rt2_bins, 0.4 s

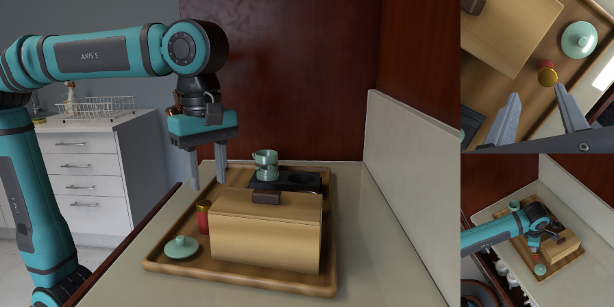R 549 -73 103, 0 0 -100, -69 -72 0, 42. Camera 735 -555 311, -27 91 -30, 96 27 -6

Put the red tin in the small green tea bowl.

0 125 121 126 129 128 136 158
